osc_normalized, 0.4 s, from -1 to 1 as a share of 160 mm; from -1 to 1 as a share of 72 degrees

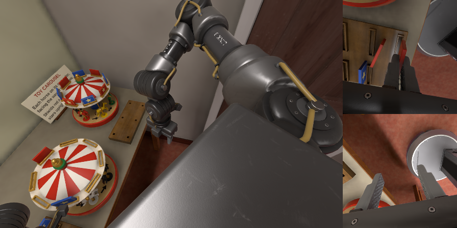R 350 -249 182, 0 0 -100, -98 -21 0, 57. L 304 202 97, 1 -1 -100, -86 -50 -1, 5. Base. Camera 103 -51 760, 43 -43 -80, -71 -71 0

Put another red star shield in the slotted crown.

[0.000, 0.000, 0.000, 0.000, 0.000, 0.000, -0.04, 0.069, -0.434, 0.466, -0.023, -0.010, -0.055, 1.00, 0.000, 0.000, 0.000]
